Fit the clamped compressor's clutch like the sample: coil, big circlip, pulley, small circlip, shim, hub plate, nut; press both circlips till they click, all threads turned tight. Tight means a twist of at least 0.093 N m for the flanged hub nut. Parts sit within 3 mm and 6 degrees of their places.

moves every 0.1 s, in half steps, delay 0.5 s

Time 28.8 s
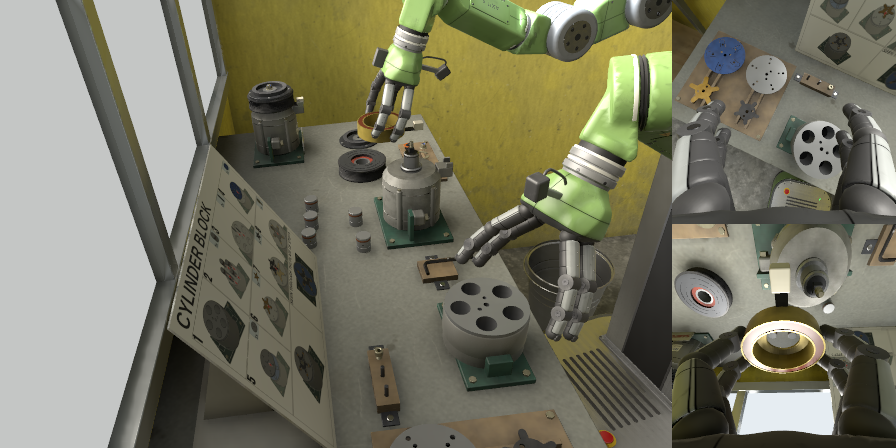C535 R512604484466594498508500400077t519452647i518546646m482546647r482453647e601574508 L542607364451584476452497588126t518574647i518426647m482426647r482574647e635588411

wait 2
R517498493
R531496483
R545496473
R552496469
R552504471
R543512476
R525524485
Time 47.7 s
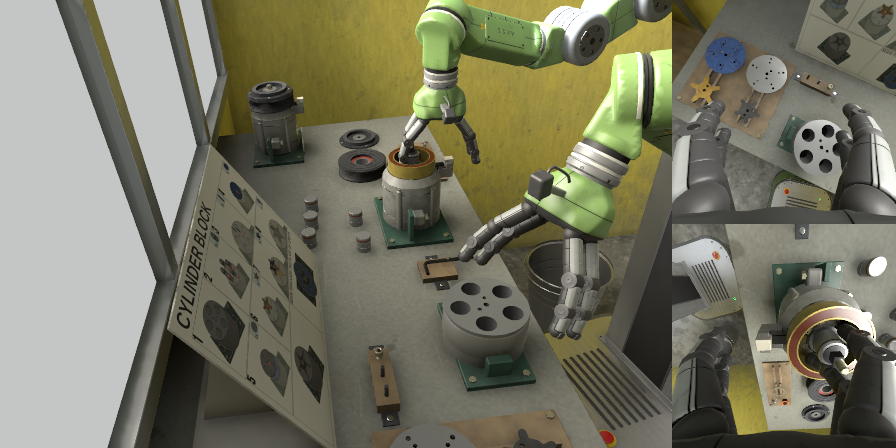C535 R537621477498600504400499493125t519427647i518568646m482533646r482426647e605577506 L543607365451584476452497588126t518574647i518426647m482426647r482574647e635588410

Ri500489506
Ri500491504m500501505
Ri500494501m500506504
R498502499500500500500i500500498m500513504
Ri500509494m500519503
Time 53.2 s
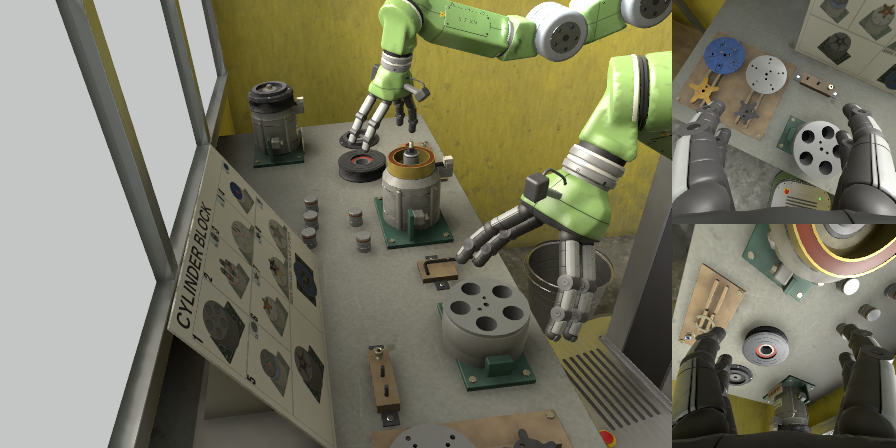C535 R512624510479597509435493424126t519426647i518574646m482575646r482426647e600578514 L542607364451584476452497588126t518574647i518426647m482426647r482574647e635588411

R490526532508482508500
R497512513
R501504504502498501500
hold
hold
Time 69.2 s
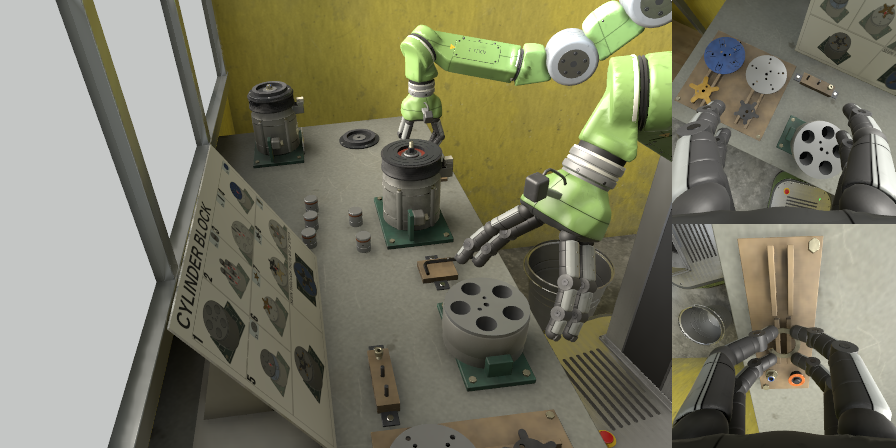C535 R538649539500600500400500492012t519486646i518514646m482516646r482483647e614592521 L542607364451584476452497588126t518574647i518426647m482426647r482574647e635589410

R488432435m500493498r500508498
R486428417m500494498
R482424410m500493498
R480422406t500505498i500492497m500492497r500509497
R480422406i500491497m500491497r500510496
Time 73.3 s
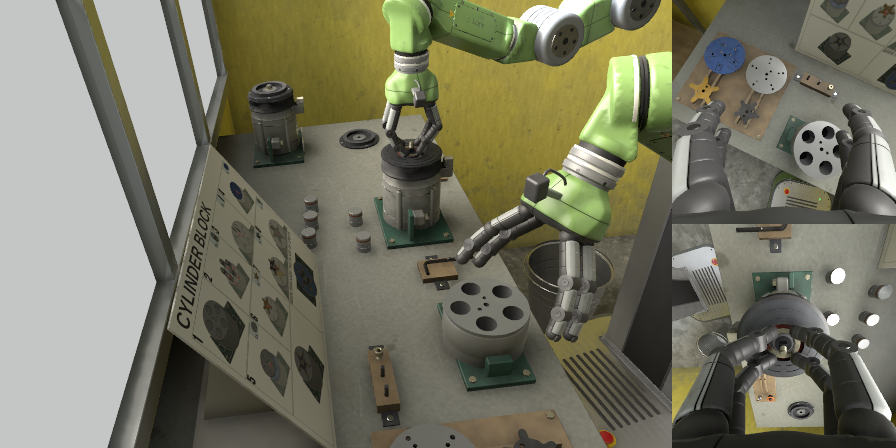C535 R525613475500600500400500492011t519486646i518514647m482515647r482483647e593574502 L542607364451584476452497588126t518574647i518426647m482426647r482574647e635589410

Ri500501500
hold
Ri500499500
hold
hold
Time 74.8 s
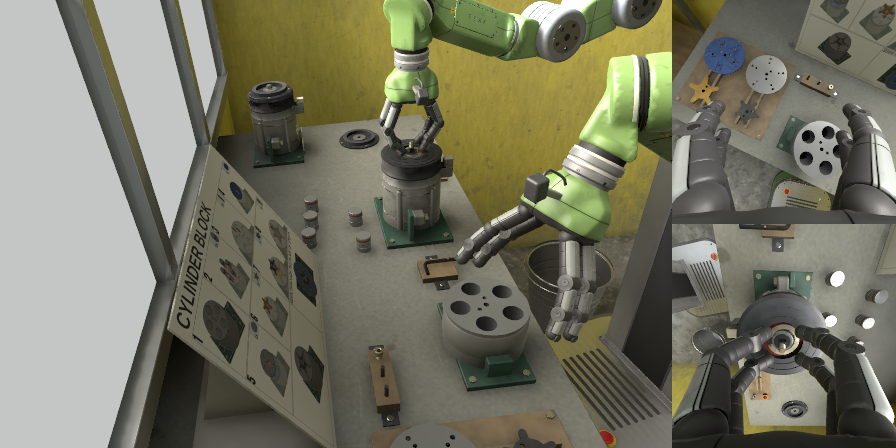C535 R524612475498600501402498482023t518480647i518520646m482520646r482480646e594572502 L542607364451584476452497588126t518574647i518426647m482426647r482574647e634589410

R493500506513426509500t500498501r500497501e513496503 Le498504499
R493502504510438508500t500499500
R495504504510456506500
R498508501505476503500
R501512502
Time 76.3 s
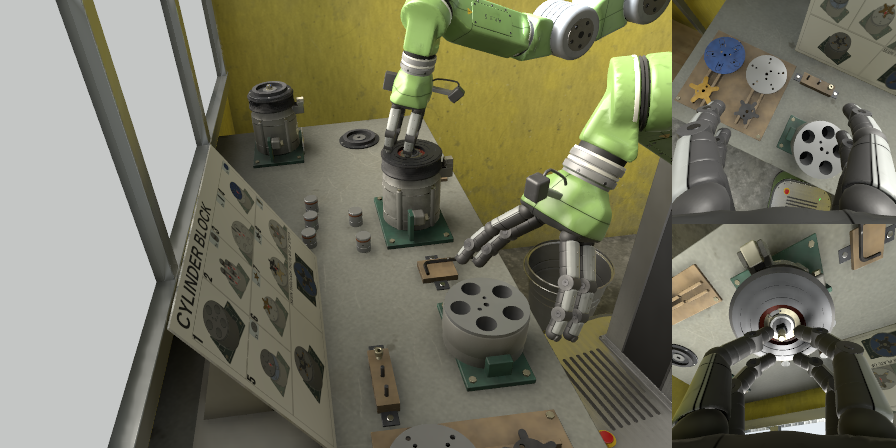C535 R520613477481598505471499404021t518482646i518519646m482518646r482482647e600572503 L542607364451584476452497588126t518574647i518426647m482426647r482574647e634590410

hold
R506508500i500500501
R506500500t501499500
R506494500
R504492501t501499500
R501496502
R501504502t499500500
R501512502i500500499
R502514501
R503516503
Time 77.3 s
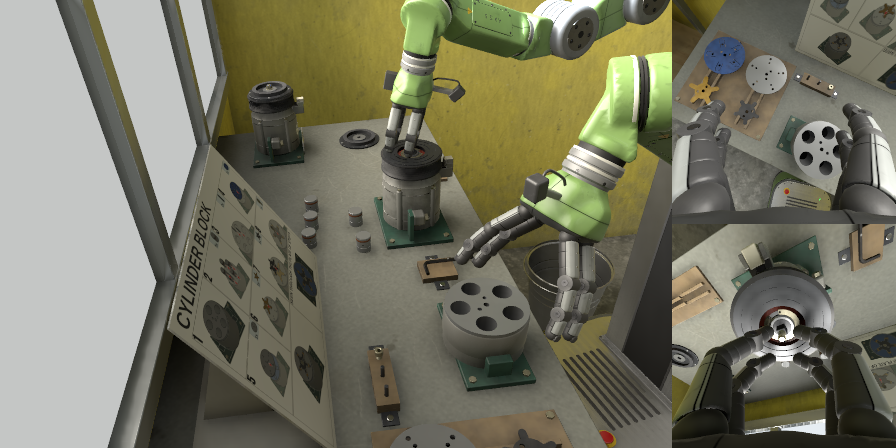C535 R521613477482598505471500404021t519481647i518518647m482518646r482482647e600572503 L542608364451584476452497588126t518574647i518426647m482426647r482574647e634590410

R503522503t500501500
R502526501
R502532501i500500501
R503536503t500504499i500495499m500493498r500507498
R503540503t500512496i500486495m500484494r500517493
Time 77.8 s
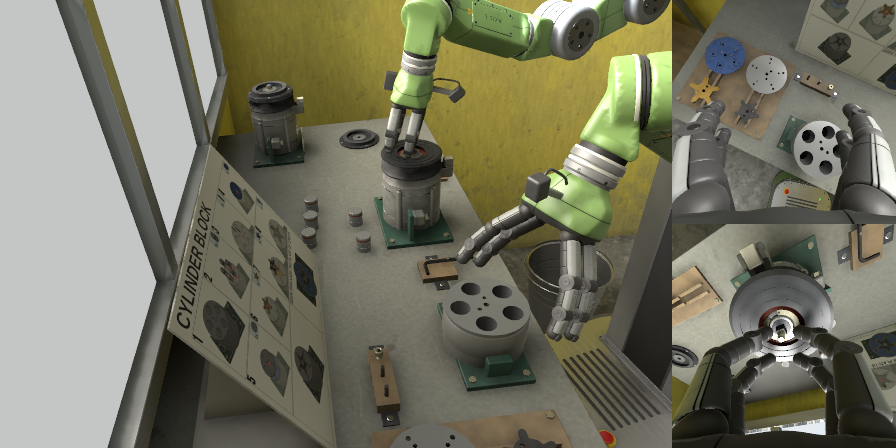C535 R521613477482598505470499405021t518481647i518518646m482518646r482482647e600572503 L542607364451584476452497588126t518574647i518426647m482426647r482574647e634590410

Rt500519492i500474489m500474488r500526487
R502538501t501523490i500470485m500473485r500527484
Rt501519492i500472487m500481490r500519490
Rt501517494i500475489m500485492r500515492
R502534501t501516494i500477490m500486493r500514493
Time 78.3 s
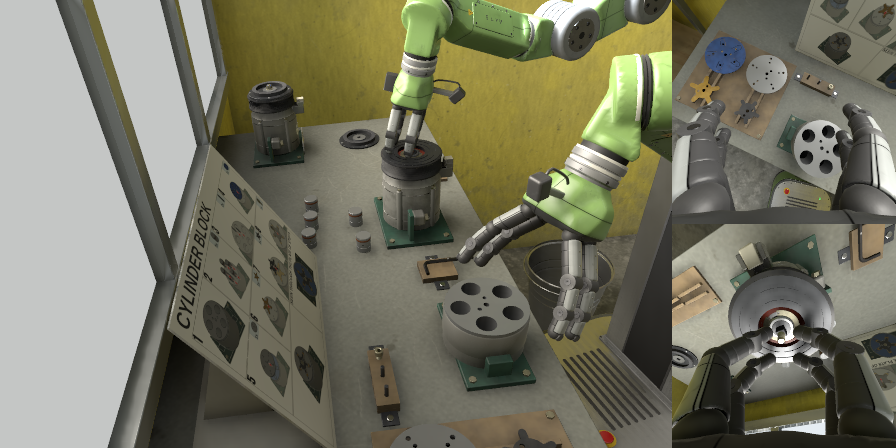C535 R521614477481598505470499405021t518481646i518518645m482517646r482483646e599573503 L543607364451584476452497588126t518574647i518426647m482426647r482574647e634590410

R502520501t501510497i500484494m500493497r500506497
R502500501t501499501i500498500m500508502r500492503
R504472505t500491503i500508503m500518505r500481505
R504446514501502502500t500489502i500511502m500518504r500481504
R509436539499508502500i500510502
R515452569498514499500t500497501i500505501r500494501
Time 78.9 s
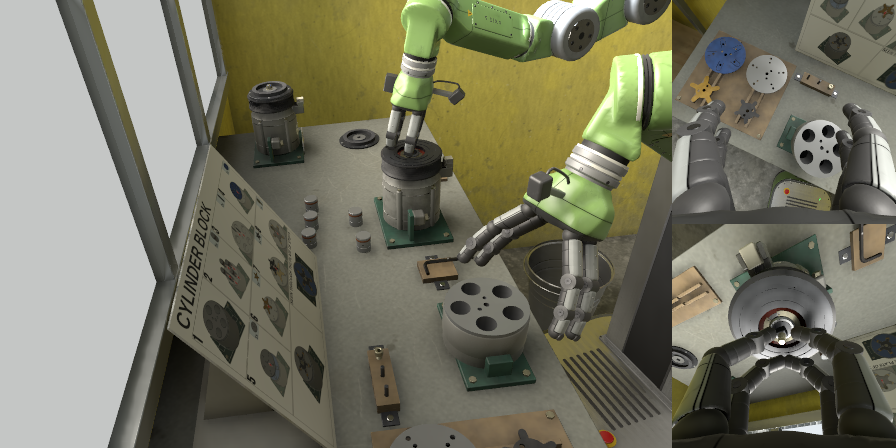C535 R521614477482598505470499404014t518485644i518515644m482506642r482495641e599573503 L543607364451584476452497588126t518574647i518426647m482426647r482574647e634590410

R516490595497522497500i500501500
R513530608496528495500t500501500
R512554613496530495500
R512560613496528495500
R514558612497526497500
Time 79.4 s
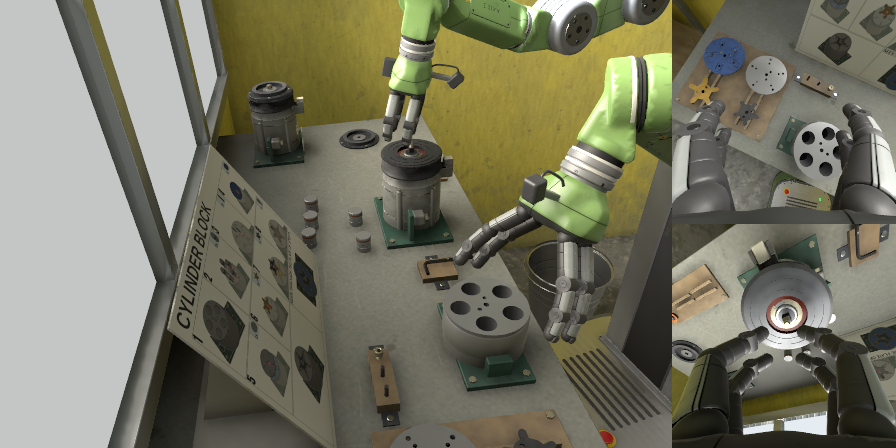C535 R521606480482598506468500405033t518475646i518524646m482523646r482477646e600569504 L542608364451584476452497588126t518574647i518426647m482426647r482574647e634590410

R518556611499526496500
R518556611499526496500
R516556612499526496500
R514556612499526496500
R513556608499526496500
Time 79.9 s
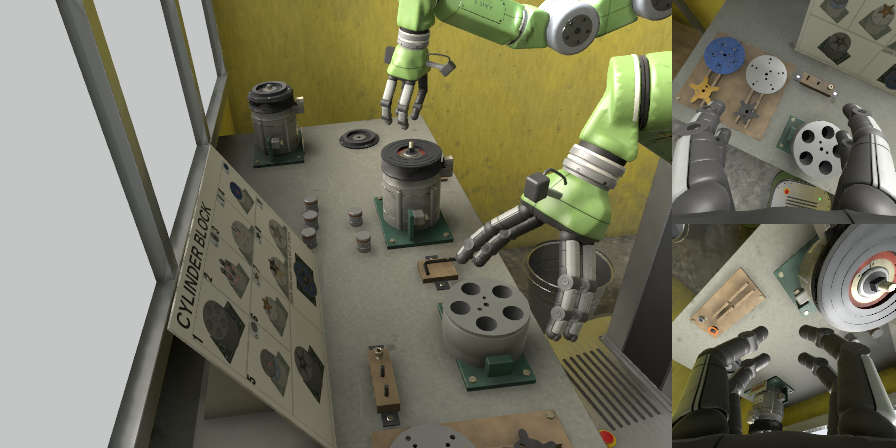C535 R524612507487599505448498415033t518475647i518525646m482525646r482475647e605574514 L542607364451584476452497588126t518574647i518426647m482426647r482574647e634590410

R513550600501524496500
R514544588501522498500
R512532565501516498500
R507520542500510500500
R503508520
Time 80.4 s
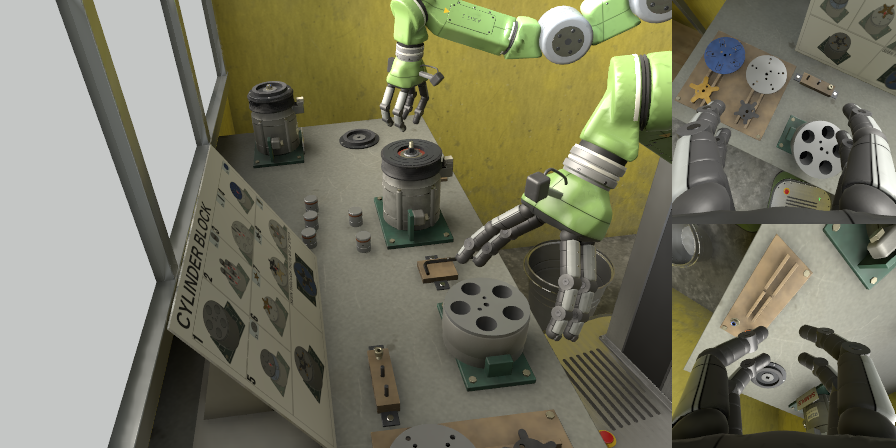C535 R528627536492600505429498430033t518475647i518525646m482525646r482475647e607581521 L542607364451584476452497588126t518574647i518426647m482426647r482574647e634590410

hold
R502498499502500499500
hold
hold
hold
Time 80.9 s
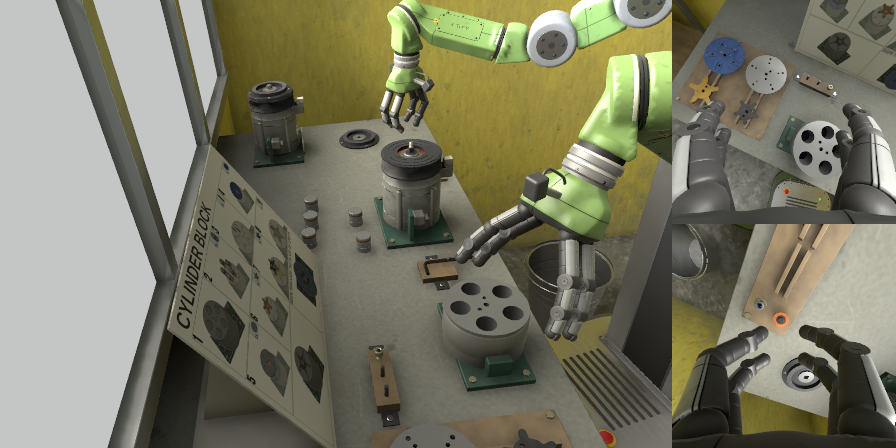C535 R530638557496600505418500443033t518475647i518525646m482525646r482475647e605584527 L542607365451584476452497588126t518574647i518426647m482426647r482574647e634590410

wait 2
R502514499
R500530500
R500538500
R502536499
R502532499
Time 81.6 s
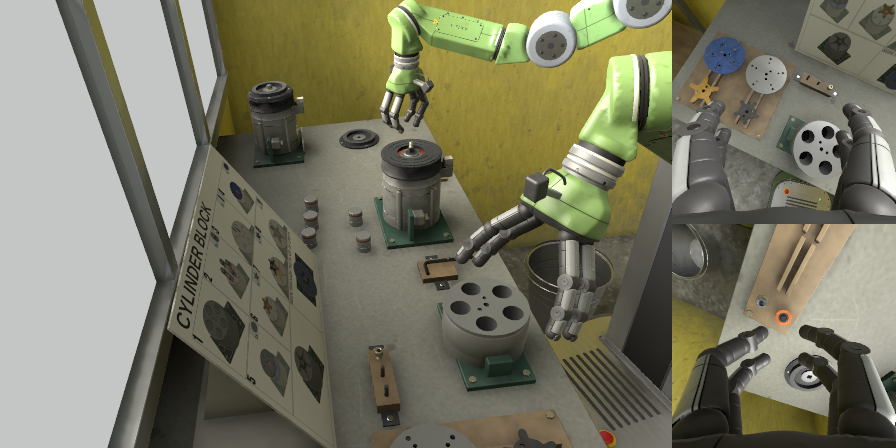C535 R530638557496600506418500443033t518475647i518525646m482525646r482475647e605584527 L542607365451584476452497588126t518574647i518426647m482426647r482574647e634590410

R502526499
R502516499
hold
hold
hold
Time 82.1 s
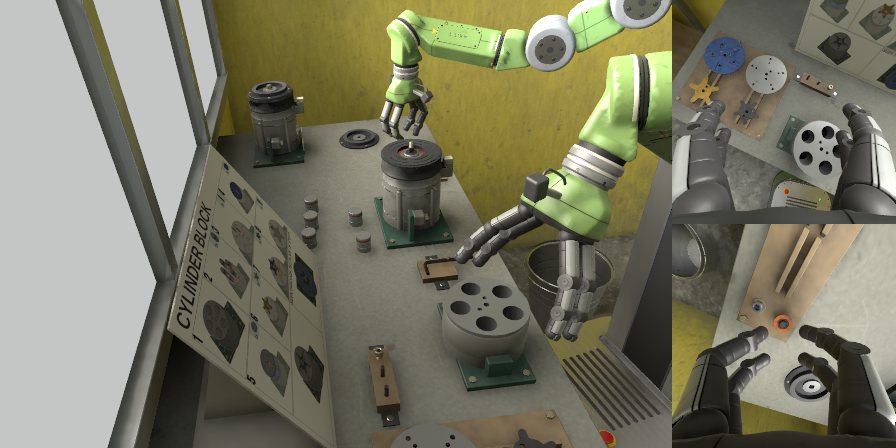C535 R530645557496600506418500443033t518475647i518525646m482525646r482475647e605586527 L542607365451584476452497588126t518574647i518426647m482426647r482574647e634590410

Rt500505500i500495500m500495500r500506500
Rt500511500i500489500m500489500r500511500
Rt500512500i500489500m500488500r500512500
Rt500501499i500498499m500498499r500503499
Rt500503499i500495498m500495498r500506498
Rt500504499i500494498m500495498r500506498
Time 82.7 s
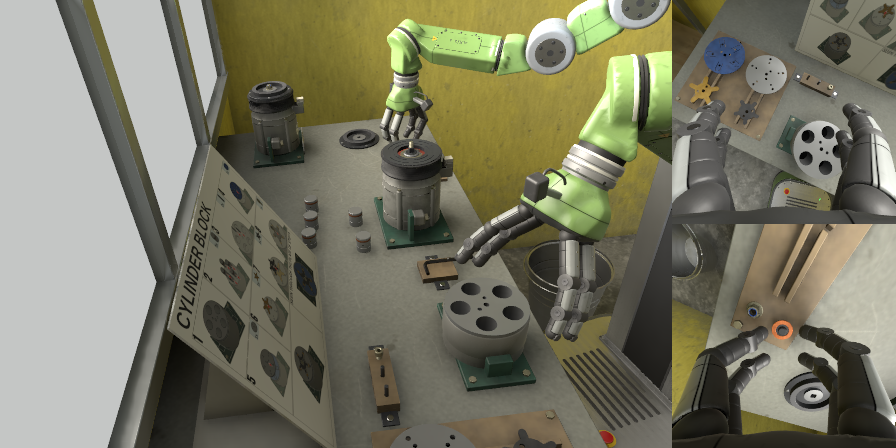C535 R530649557496600506418500443033t518475647i518525646m482525646r482475647e605587527 L542607365451584476452497588126t518574647i518426647m482426647r482574647e634590410

hold
Rm500497500
Ri500498500r500501500
hold
hold
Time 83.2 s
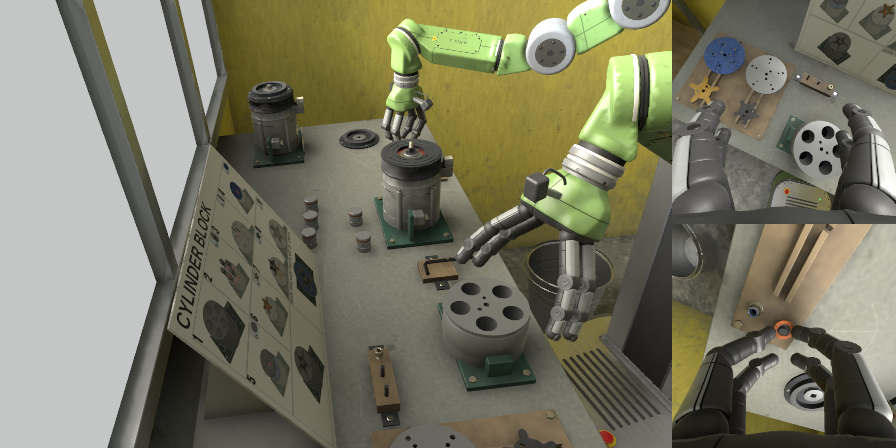C535 R530649557496600506418500443013t518485646i518515645m482514645r482486646e605587527 L542607365451584476452497588126t518574647i518426647m482426647r482574647e634590410

R502496501
R502490501
R502486499
R502484499
R501472496
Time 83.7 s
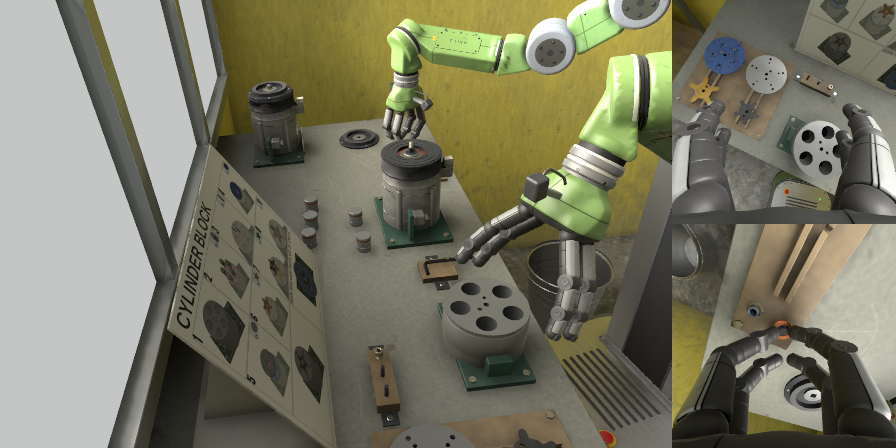C535 R530649557496600506418500443008t518488646i518512646m482510645r482491645e605587527 L542607365451584476452497588126t518574647i518426647m482426647r482574647e634590410

R501458489
R498450463500508500500
R496448433500514500500
R496444408500518500500
R495440398500520500500
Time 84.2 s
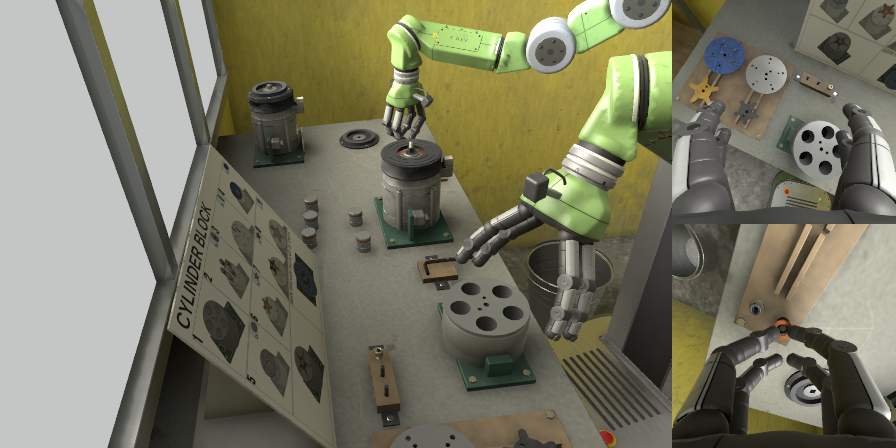C535 R530647557496600506418500443007t518488646i518512646m482510645r482491645e605587527 L542607365451584476452497588126t518574647i518426647m482426647r482574647e634590410

R494440394498522501500
R494440394498522499500
R494440394498520499500
R492438394498520501500
R492438394500520500500
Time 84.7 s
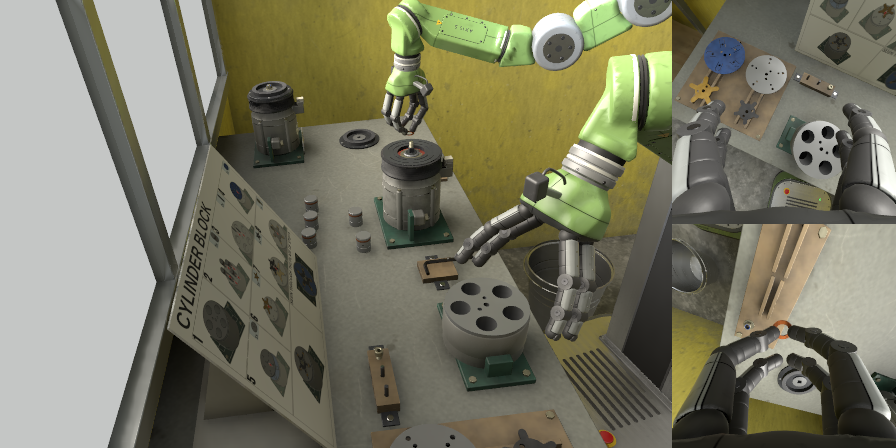C535 R529633542496600507412500452007t518488646i518512646m482510645r482491645e606584523 L542607365451584476452497588126t518574647i518426647m482426647r482574647e634590410

R494438394499520498500
R494440396498520499500
R494442396498522501500
R495452398498520501500
R495468406498518501500
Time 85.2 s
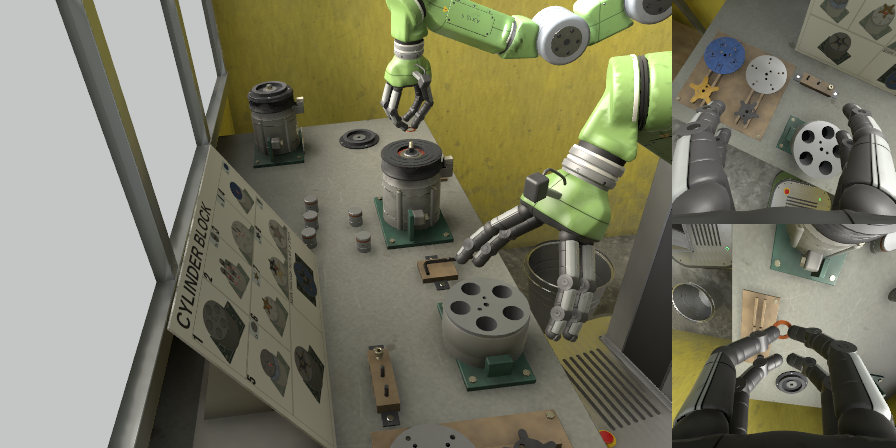C535 R527617515497600507405499469007t518488646i518512646m482510645r482491645e603579516 L542607364451584476452497588126t518574647i518426647m482426647r482574647e634590410

R499494434500512500500
R501514465500506500500
R501514487498502501500
R501504498
hold
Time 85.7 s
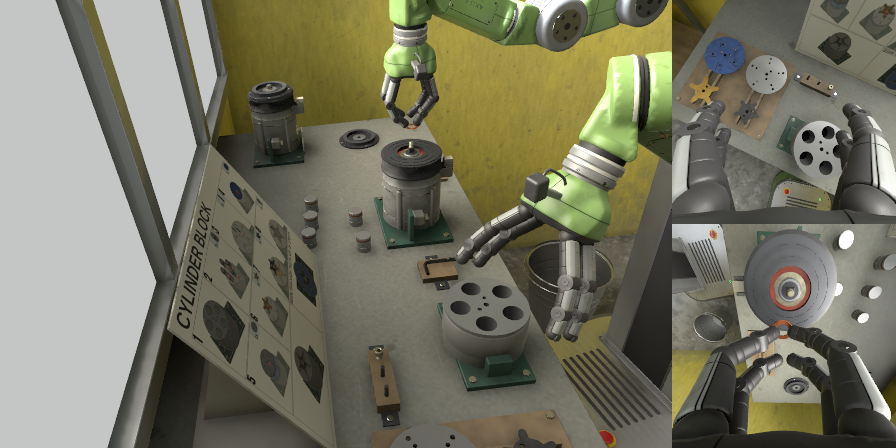C535 R525604487499600507401500487007t518488646i518512646m482510645r482491645e595569506 L542607364451584476452497588126t518574647i518426647m482426647r482574647e634590410

hold
hold
hold
hold
hold
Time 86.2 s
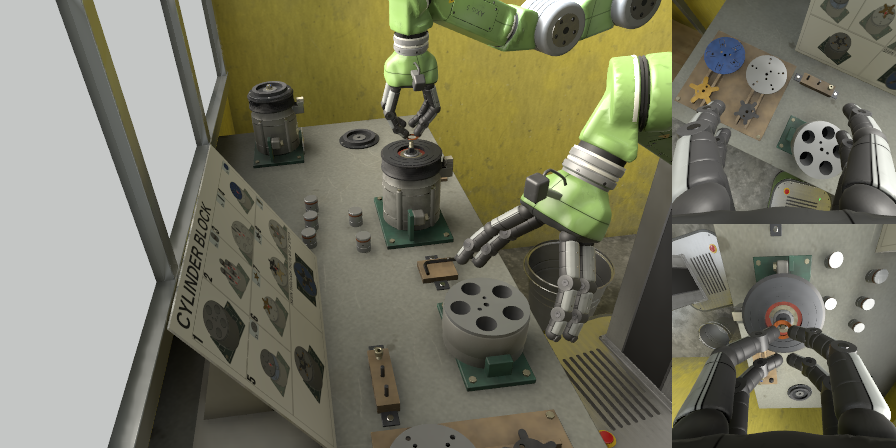C535 R525605480499600507400500492007t518488646i518512646m482510645r482491645e593569502 L542607364451584476452497588126t518574647i518426647m482426647r482574647e634590410

hold
R501506502
R499516502
R501520502e498512501
R502520501e501508502
R502518501e502506501
R502514501e502506501
R502512501t500502499i500497499m500499500r500501500e500504500
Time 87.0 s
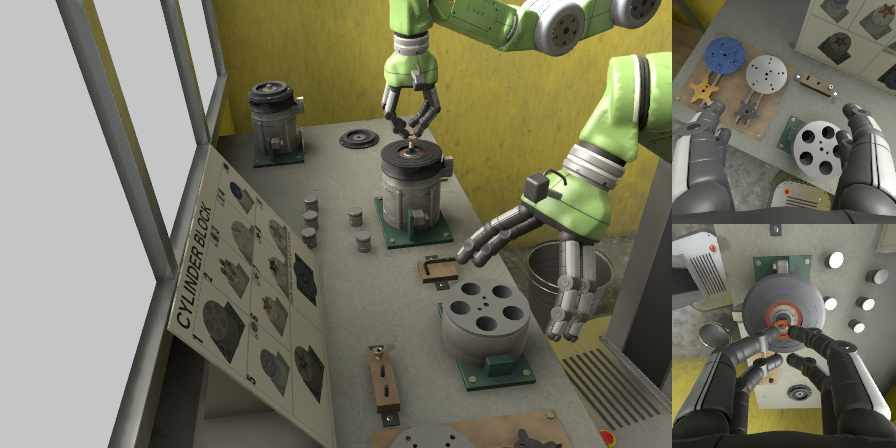C535 R525606480499600507400500492007t518488646i518512646m482510645r482491645e593570502 L542607364451584476452497588126t518574647i518426647m482426647r482574647e634590410

R501512502e500504500
hold
hold
R502500501
hold
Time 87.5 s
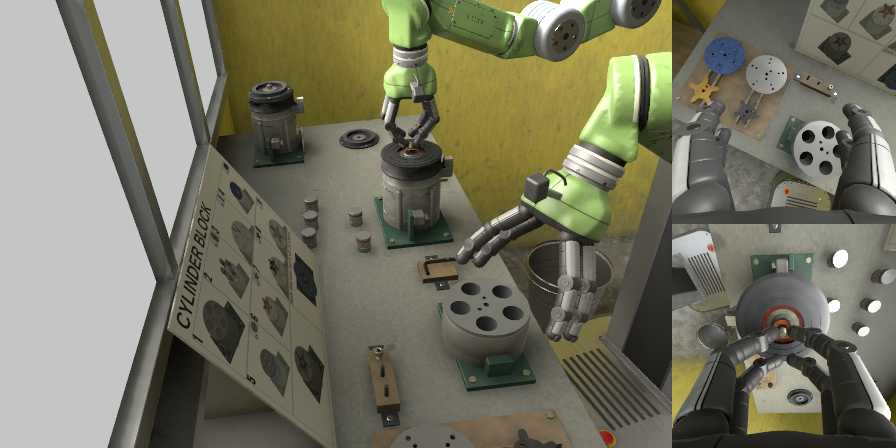C535 R524611480499600507400500492007t518488646i518512645m482510645r482491645e593572502 L542607364451584476452497588126t518574647i518426647m482426647r482574647e634590410

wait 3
R501500502
hold
hold
Rt500502500i500499500r500499500
R501498502t500498500i500503500m500505501r500495501
R501496502t500494501i500507501m500509502r500490502e500490500 Le498502499
R502496501t500493500i500508501m500510501r500490501e500490500
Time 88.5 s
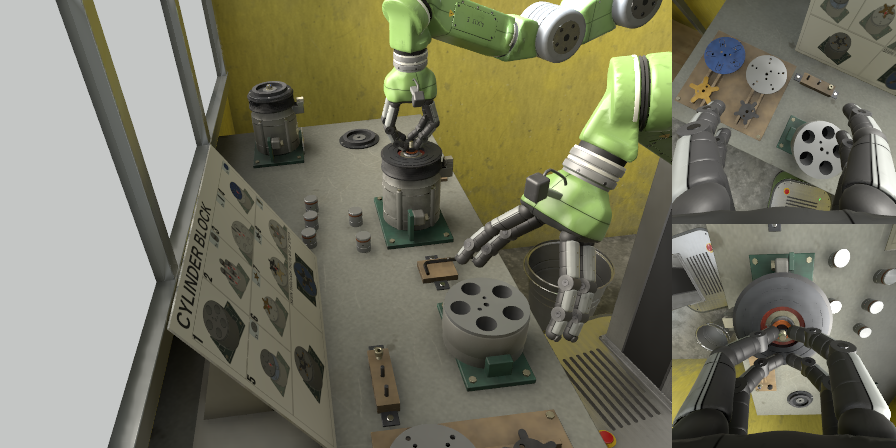C535 R524613480499600507400500492007t518488646i518511645m482509645r482492645e594573503 L542607364451584476452497588126t518574647i518426647m482426647r482574647e634590410

R502496501i500506501m500507501r500493501e498494501
Re498498501
R502496501t500499500
hold
hold
hold
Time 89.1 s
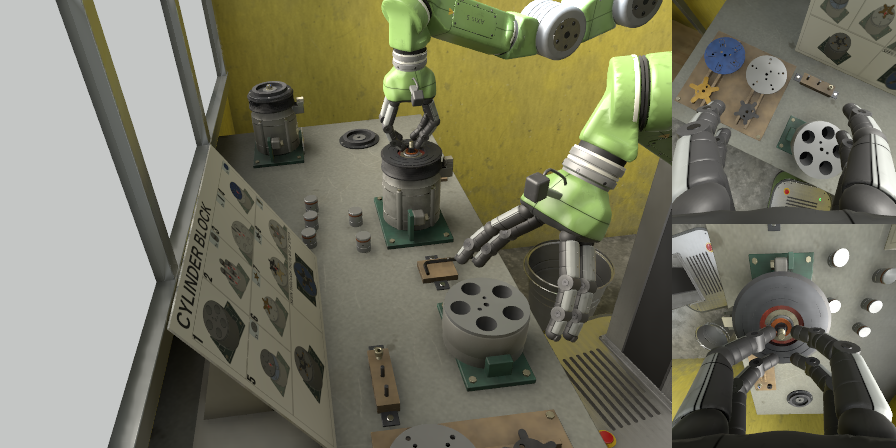C535 R524612480499600507400500492018t518483647i518517646m482516646r482484646e594571503 L542607364451584476452497588126t518574647i518426647m482426647r482574647e634590410

R502482501t500494500i500506500m500506500r500494500
R500466508t500489500i500512500m500512500r500488500
R494476537500498500500t500484500i500516500m500516500r500484500
R484498569498494501500t500483500i500518500m500518500r500482500
R477516598498492499500t500482500i500519500m500518500r500481500
R471526614498490499500m500513500e492498539 Le498502499
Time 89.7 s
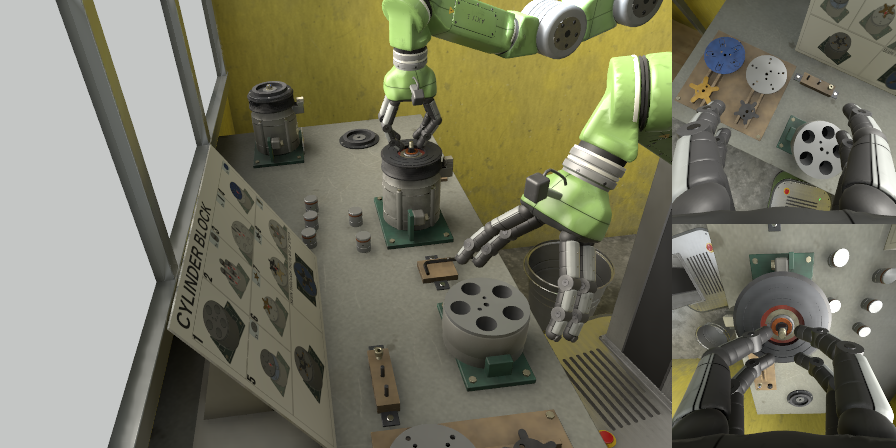C535 R524612480499600507400500492023t518480646i518519647m482520647r482481647e594571503 L542607364451584476452497588126t518574647i518426647m482426647r482574647e634590410

R469532621498490499500e487500543
R471534620498490501500e484506542
R472536618498492501500e484508540
R474536617500492500500e478508541 Le498494501
R476540616500490500500e476508542
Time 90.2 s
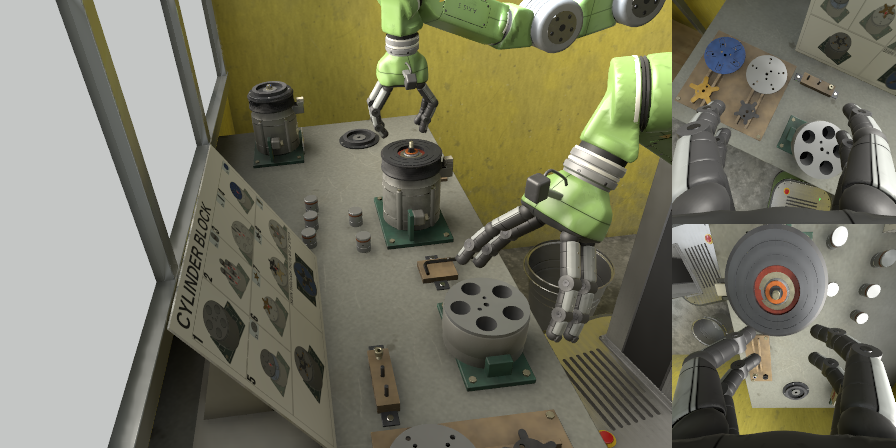C535 R521609492499600506401500488066t518458646i518541647m482541647r482459647e593569507 L542607364451584476452497588126t518574647i518426647m482426647r482574647e634590410

R478544616499488502500e473514545 Le498496501
R477548614499490502500
R477548614498490501500
R479550614498490501500
R481550611501490502500
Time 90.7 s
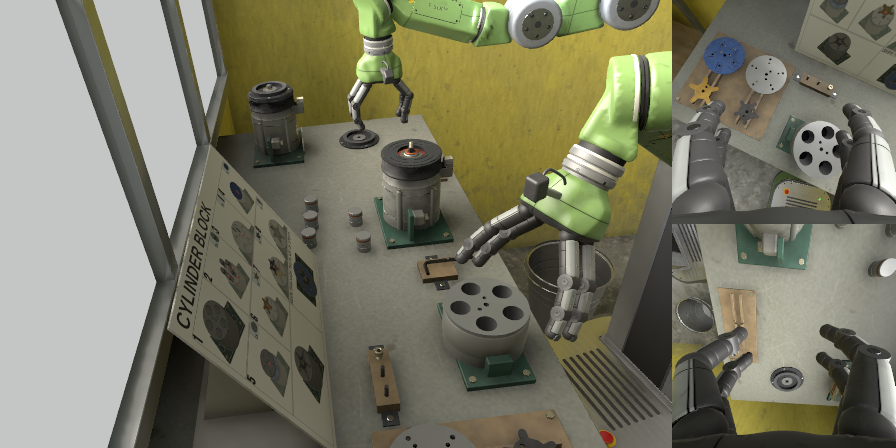C535 R513619523500600503402501480080t518452646i518548647m482548647r482452647e589570519 L542607364451584476452497588126t518574647i518426647m482426647r482574647e634591410

R482546602501492502500
R483538590501492502500
R487526566501494502500
R493516541501496502500
R498506517
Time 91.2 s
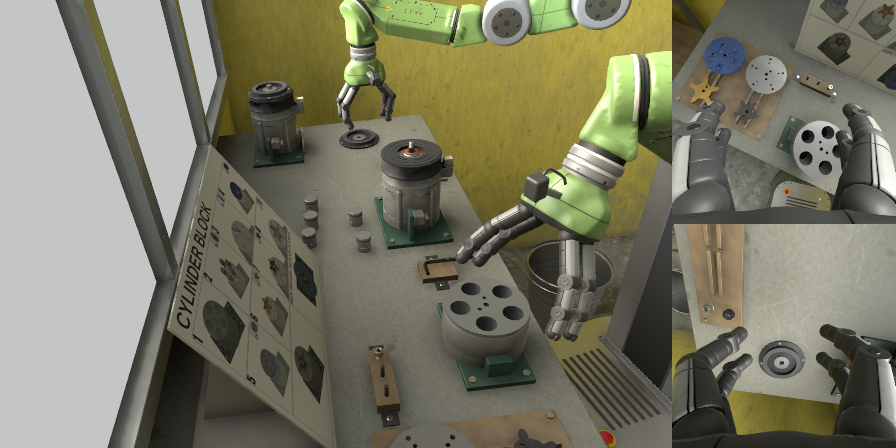C535 R506632554501600500404501470080t518452646i518548647m482548647r482452647e580572532 L542607365451584476452497588126t518574647i518426647m482426647r482574647e634590410

R501500504
hold
hold
hold
hold
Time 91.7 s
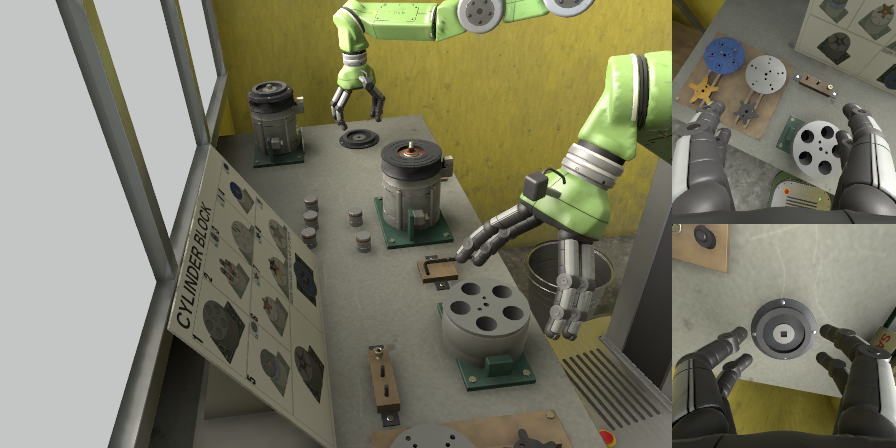C535 R502641574500600499406500465080t518452646i518548647m482548647r482452647e572568543 L542607365451584476452497588126t518574647i518426647m482426647r482574647e634590410

hold
R503496497
hold
hold
hold
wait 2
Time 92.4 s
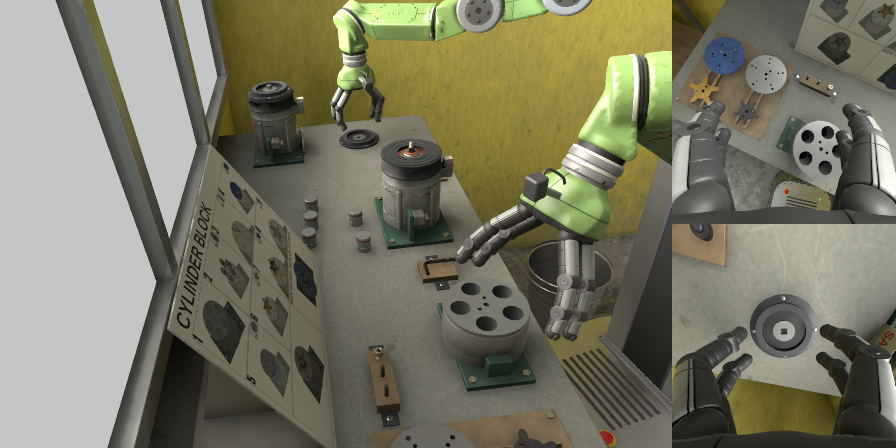C535 R502642575500600500407500465080t518452646i518548647m482548647r482452647e572568544 L542607365451584476452497588126t518574647i518426647m482426647r482574647e634590410

hold
R501510498
R500524500
R500532500500498500500
R502530499
R504526499
R502522499
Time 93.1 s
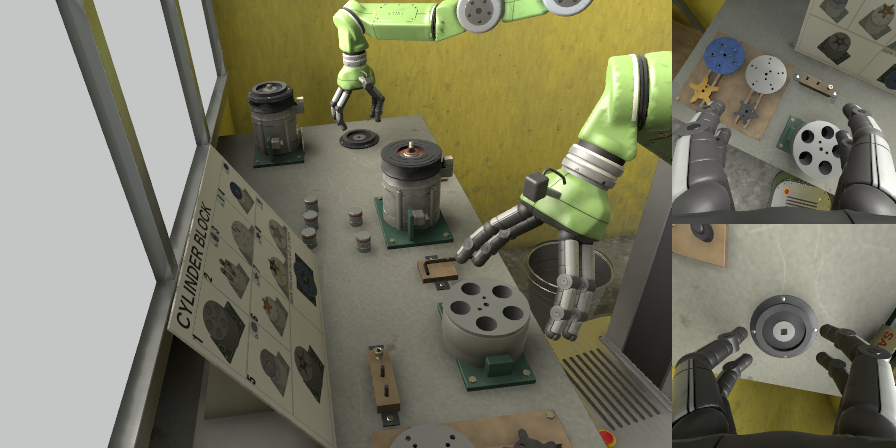C535 R502642575500600500407500465080t518452646i518548647m482548647r482452647e572568544 L542607365451584476452497588126t518574647i518426647m482426647r482574647e634590410

R502520499
R504516499
R503510497
Rm500501500
hold
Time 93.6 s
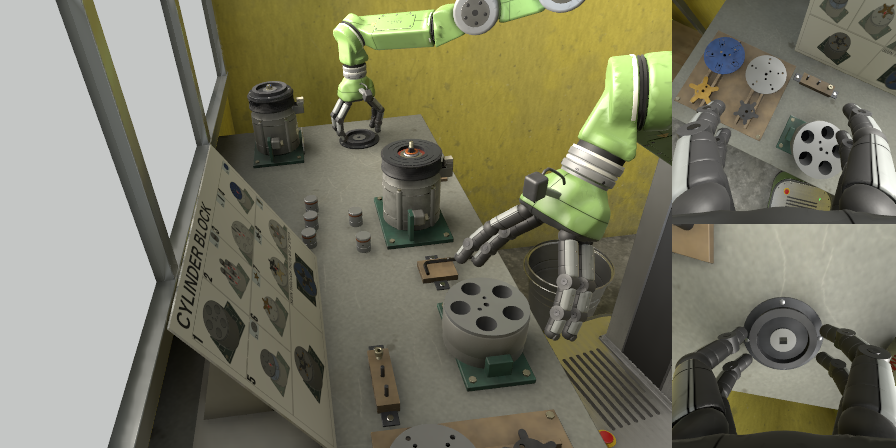C535 R502650575500600500407500464080t518452646i518548647m482548647r482452647e571569544 L542607365451584476452497588126t518574647i518426647m482426647r482574647e634590410

R504502499
Rt500503500i500498500m500498500r500503500
Rt500509500i500492500m500495500r500508500
Rt500505500i500490500r500511500
Rt500499500i500500499r500499500
